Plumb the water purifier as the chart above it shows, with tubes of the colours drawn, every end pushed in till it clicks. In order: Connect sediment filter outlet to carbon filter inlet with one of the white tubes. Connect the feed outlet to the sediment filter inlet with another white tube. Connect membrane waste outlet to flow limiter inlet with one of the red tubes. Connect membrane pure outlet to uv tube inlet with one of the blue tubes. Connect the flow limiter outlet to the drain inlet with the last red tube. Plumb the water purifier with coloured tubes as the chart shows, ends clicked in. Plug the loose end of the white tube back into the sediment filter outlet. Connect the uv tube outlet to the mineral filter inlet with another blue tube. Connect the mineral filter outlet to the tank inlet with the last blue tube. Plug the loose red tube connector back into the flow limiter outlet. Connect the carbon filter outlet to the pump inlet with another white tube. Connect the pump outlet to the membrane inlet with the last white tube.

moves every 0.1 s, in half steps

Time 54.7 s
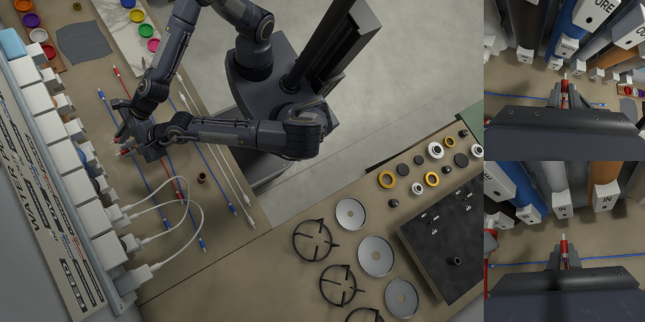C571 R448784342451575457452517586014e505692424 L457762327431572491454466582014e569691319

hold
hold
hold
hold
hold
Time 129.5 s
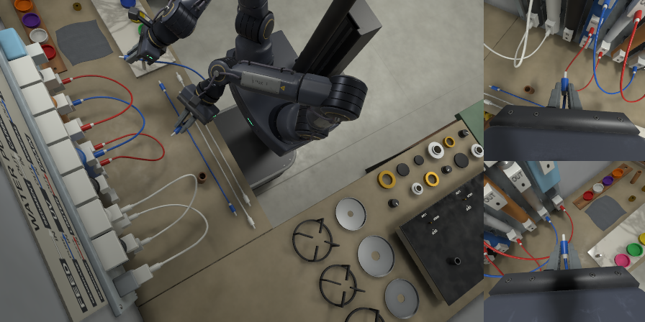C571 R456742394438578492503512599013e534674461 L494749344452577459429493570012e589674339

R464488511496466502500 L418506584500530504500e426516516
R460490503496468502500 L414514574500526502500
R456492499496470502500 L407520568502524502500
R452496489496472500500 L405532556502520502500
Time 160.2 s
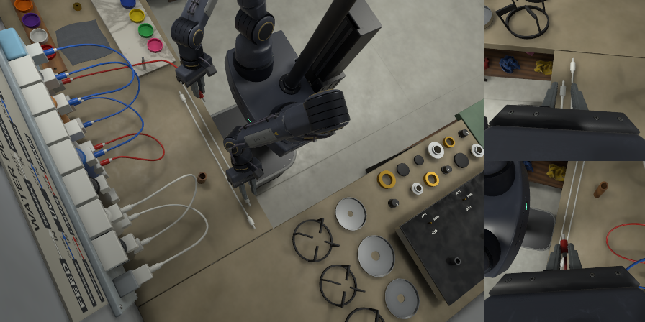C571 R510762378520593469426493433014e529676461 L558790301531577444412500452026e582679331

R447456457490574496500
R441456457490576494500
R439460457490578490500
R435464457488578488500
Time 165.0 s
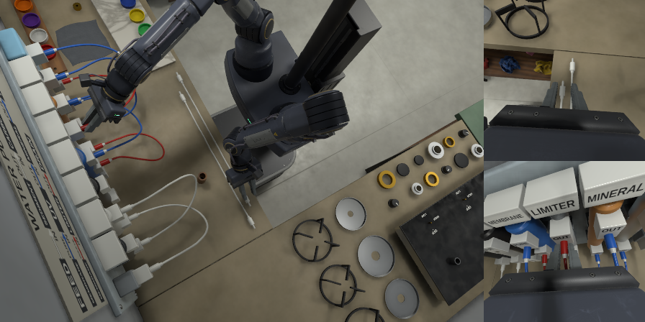C571 R433742336443568454452518586014e516685422 L558790301531577444412500452026e581679331

R506500504502500500512
hold
hold
hold
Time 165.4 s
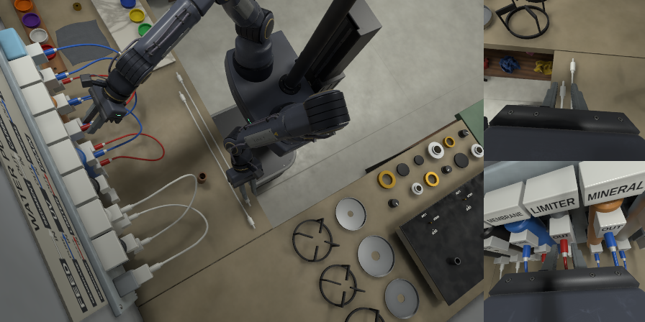C571 R434742336443569455452517586026e516685422 L558790301531577444412500452026e582678332

hold
hold
hold
R506486508
R512474518500504500500
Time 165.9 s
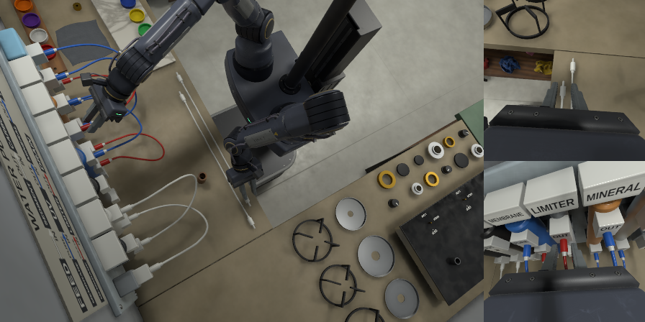C571 R434741337443569455452517586026e517685422 L558790301531577444412500452026e582678332

R523454537500510500500
R529444557500516498500
R534440577502524498500
R536450591504530496500
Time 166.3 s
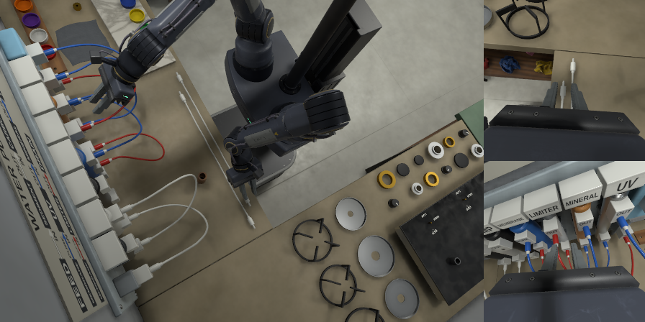C571 R440730349439570463464517592026e525679429 L558790301531577444412500452026e582678332

R540460599504534496500
R542472603504536496500
R546484607504538496500
R548496607504538496500
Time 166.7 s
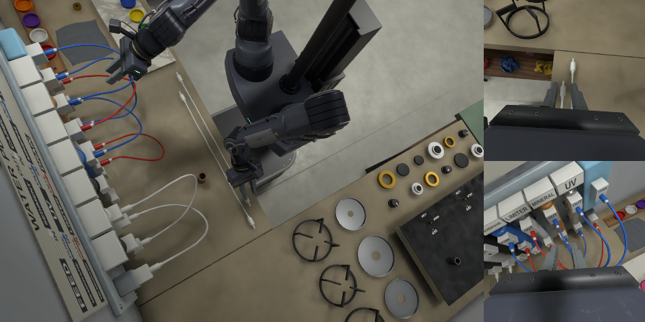C571 R449725370434572481488515598026e535673440 L558790301531577444412500452026e582679331

R552510605506540496500
R554522601506540496500
R556536595506538496500
R558548589504538496500
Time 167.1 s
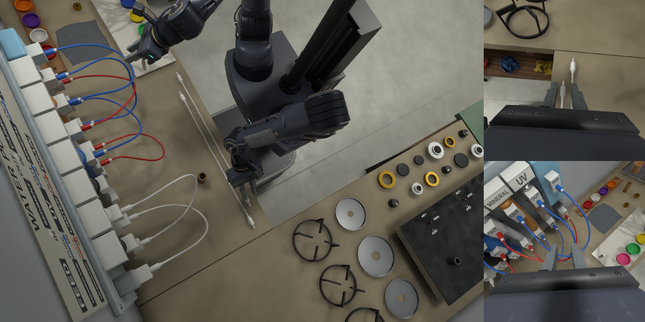C571 R459731389433574501515512598026e542672452 L558790301531577444412500452026e581679331

R558558579504538496500
R558566571506540496500
R557572563506538496500
R555578555504538496500
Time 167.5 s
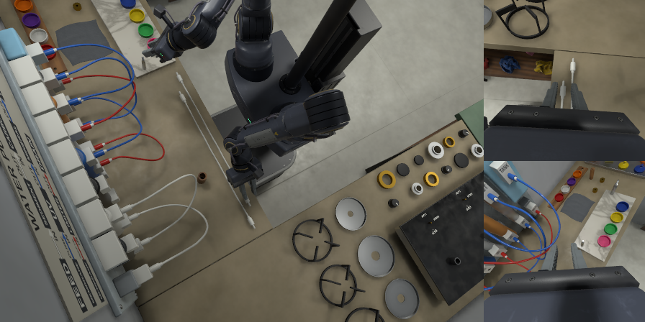C571 R471744403438576520541509591026e543672455 L558790301531577444412500452026e581679331

R555582547504538496500e509496458
R555588541504538496500
R553590533504538496500
R551592529504538494500
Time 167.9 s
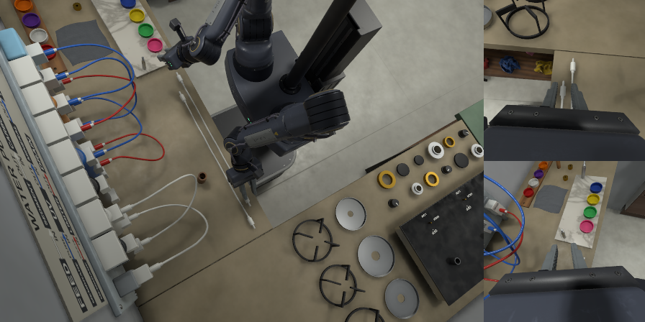C571 R481763411448576538564505577026e545671444 L558790301531577444412500452026e581679331

R551592523504538494500
R550594519504538496500
R546590513502534496500
R540582509502530496500
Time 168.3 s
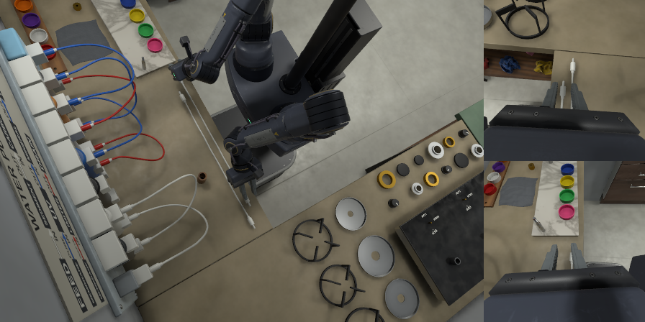C571 R491782414462576552581501558026e544674424 L558790301531577444412500452026e581679331

R532564507502524496500
R522542506500516498500
R512520502498508500500
hold
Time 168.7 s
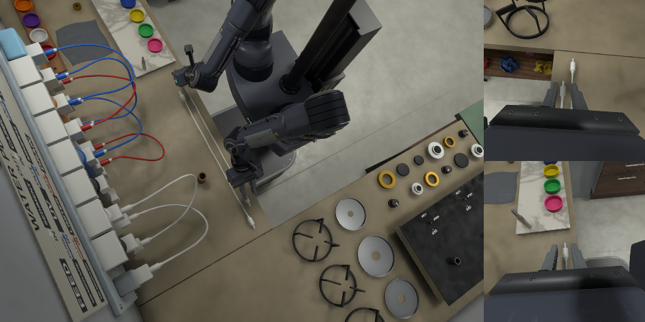C571 R494790415468576556587500549026e542679413 L558790301531577444412500452026e582678331

hold
hold
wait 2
R500508502 L502508502
R500520502 L502520502
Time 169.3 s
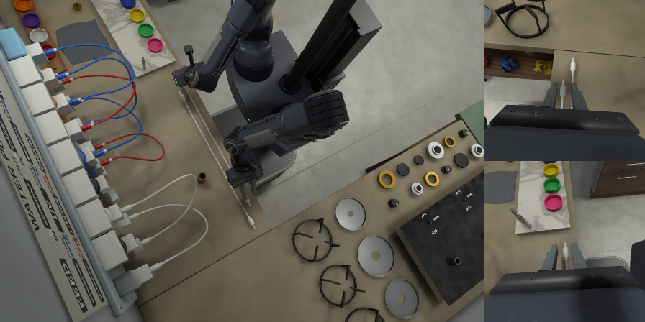C571 R494791415468577556587500549026e542679412 L558791301531577444412500452026e581679331

R502536502 L504536502500498500500
R502548500500502500500 L506546502
R502552500 L504550502e448528489
R500548502 L502548502e452528489
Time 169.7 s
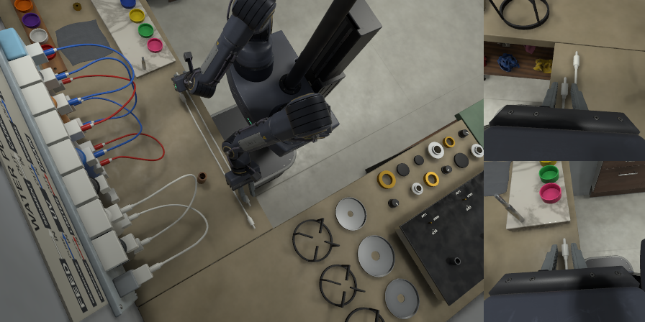C571 R494800415469576556587500549026e540684404 L558801301532577444413500451026e572683330

R502536502 L502536504e462524493
R502526502 L502524502
R502516500 L502514502
R500510500 L500510502
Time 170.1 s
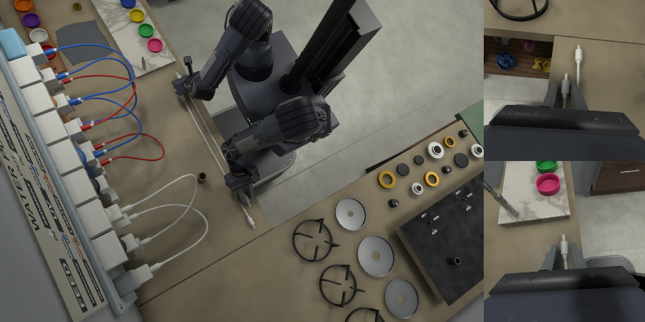C571 R494805415469576556587500549026e539688398 L559805301532577444413500451026e566686329

hold
L500500502
hold
R502498502500500500474 L502498502500500500474
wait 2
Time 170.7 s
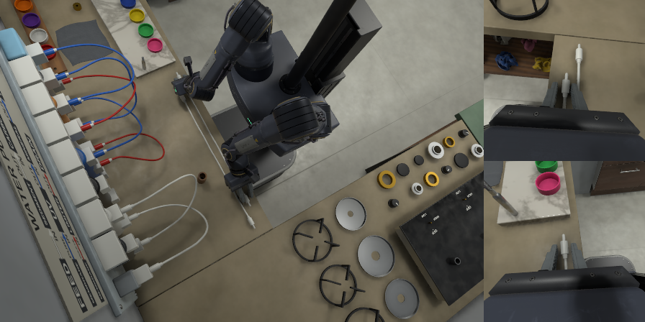C571 R494806415469576556587500549026e539689398 L559806301532577444413500451020e565687329

hold
hold
hold
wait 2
R500486498500498500500 L498484500500502500500
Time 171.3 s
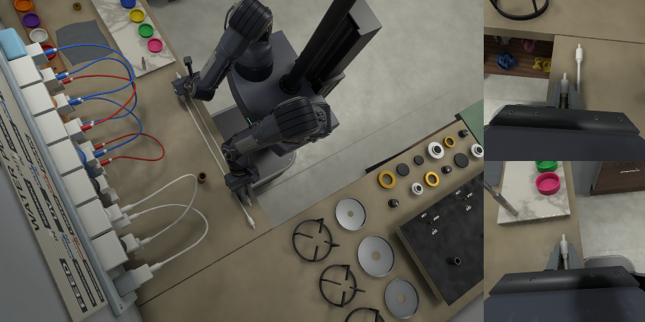C571 R494806415469576556587500549014e539689398 L559806301532577444413500451014e565687329

R500468494500494500500 L496466498500506500500
R500442482500488500500 L492440492500514502500
R497426466498480500500 L486420488500522504500
R497420448498470500500 L478408482500530504500
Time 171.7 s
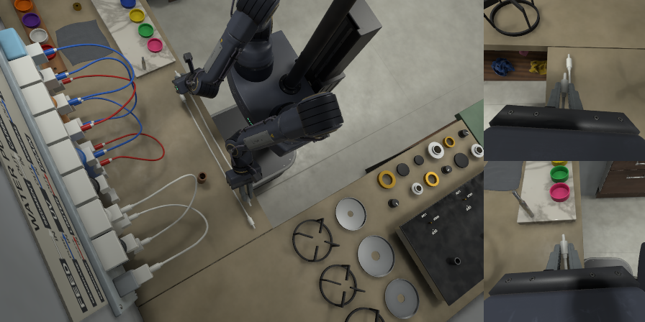C571 R494794409463577552582500558014e542682406 L556793299524578442408499461014e578680330

R497424436498464500500 L474408479500534504500
R496426424498462502500 L467408473500538504500
R498432418498462502500 L463412471500538504500
R500438412498462502500 L459414469500538504500
